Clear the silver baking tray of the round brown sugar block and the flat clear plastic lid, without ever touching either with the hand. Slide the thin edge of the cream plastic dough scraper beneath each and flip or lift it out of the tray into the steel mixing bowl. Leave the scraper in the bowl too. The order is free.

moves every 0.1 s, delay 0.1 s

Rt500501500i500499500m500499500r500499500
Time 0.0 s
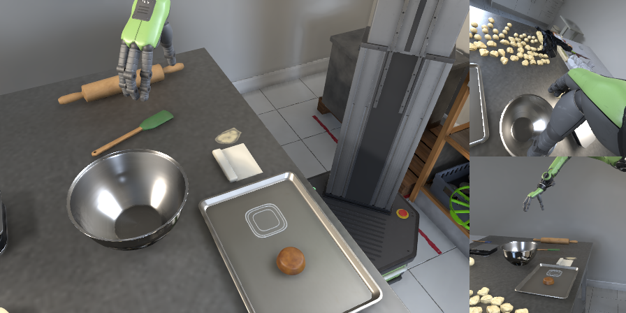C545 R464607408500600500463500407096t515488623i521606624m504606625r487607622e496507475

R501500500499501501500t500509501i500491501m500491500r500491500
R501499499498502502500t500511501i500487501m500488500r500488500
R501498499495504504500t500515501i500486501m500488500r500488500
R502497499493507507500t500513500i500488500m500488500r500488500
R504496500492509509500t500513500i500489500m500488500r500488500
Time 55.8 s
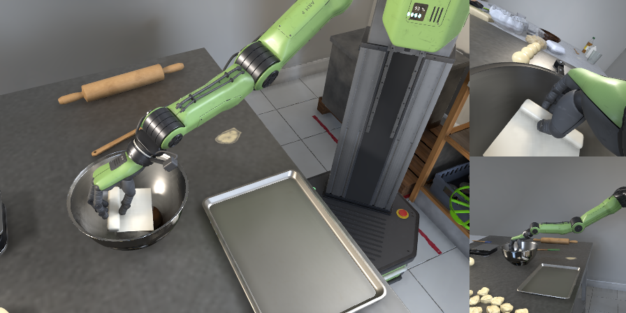C545 R433681387488597479406482472020t515527624i521563626m504562625r487559621e513633458

R503509503501507491500
R503508503501507491500
R502506502501505493500
R502504501501503496500
hold
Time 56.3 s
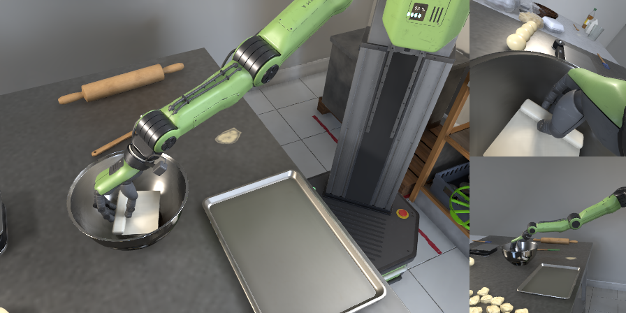C545 R434685388499598482402496481020t515527624i521563626m504562625r487559621e512627452

hold
R500499500500500500500
hold
Rt500523492i500486495m501496498r500497499
Rt500508498i500495498m500499499r500499500
Rt500499500i500501500m500501500r500501500
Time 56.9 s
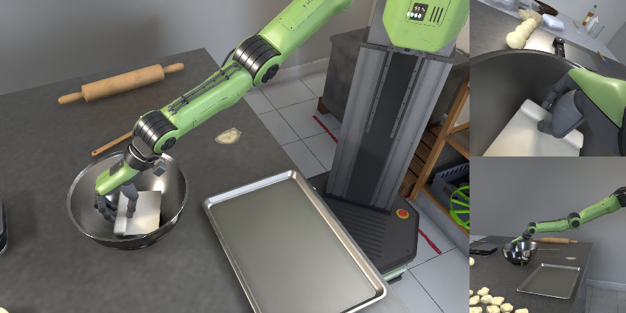C545 R435685388500598482402496481021t515527624i521563626m504562625r487560622e512627452

Rt500498500i499502500m500502500r500502500
Rt500497500i500503500m500503500r500503500
Rt500497500i500504500m500504500r500504500
Rt500494500i500509500m500509500r500511500
Rt500496500i500507500r500511500
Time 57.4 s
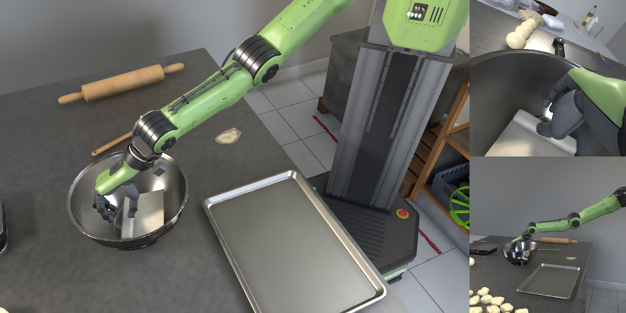C545 R435685388500598482402496481031t515522624i521569626m504568625r487566622e512627452

Rt500498500
hold
hold
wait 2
R500497500
R500494500
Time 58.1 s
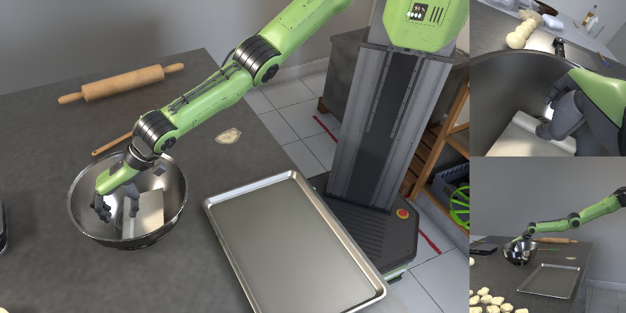C545 R435685388500598482402496481039t515520624i521574626m504573625r487574622e512627452

R501487501500501501500
R502481502500501502500
R504474504500501503500
R505470505499501504500
R506466505497501506500
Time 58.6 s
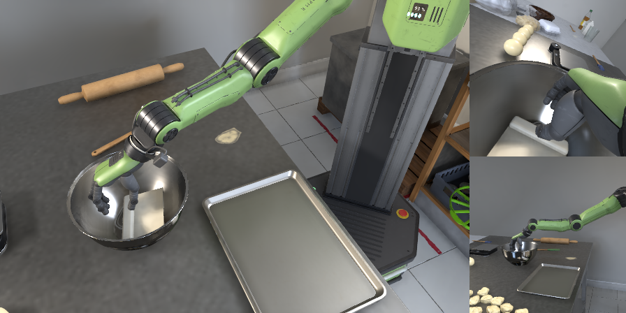C545 R436675390496598482402492483039t515520624i521574626m504573625r487574622e513633458

R508464506496501506500
R511464508496501507500
R513466510495501507500
R517469512494501508500
R520472514494500508500
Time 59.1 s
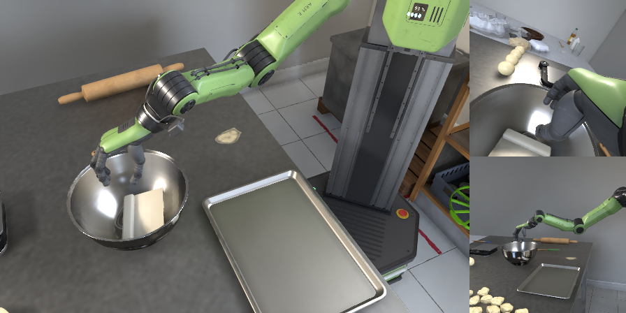C545 R440656394482595474403478486039t515520624i521574626m504573625r487574622e512640471

R523479517495500507500
R524485517495499506500
R520491513496499505500
R515495508
R508498503499500501500
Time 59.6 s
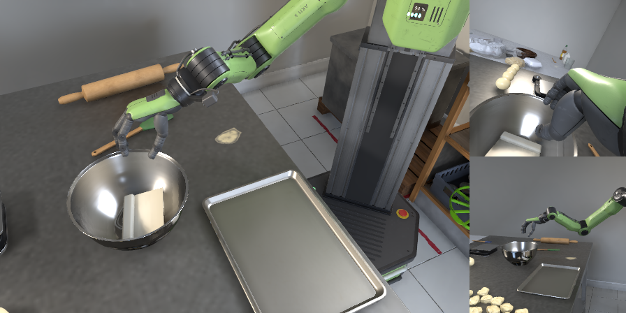C545 R451647402472590466407466488039t515520624i521574626m504573625r487574622e511644486

hold
hold
hold
hold
hold
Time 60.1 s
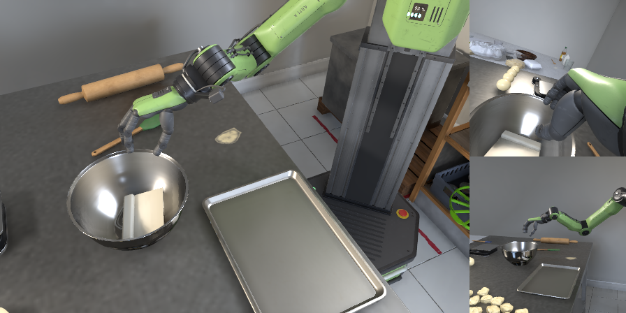C545 R452647402472589465407466488039t515520624i521574626m504573625r487574622e511644486

hold
hold
hold
hold
hold
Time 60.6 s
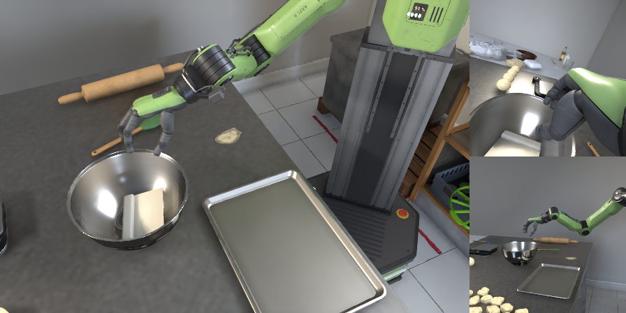C545 R452647402472589465407466488039t515520624i521574626m504573625r487574622e511644486

done
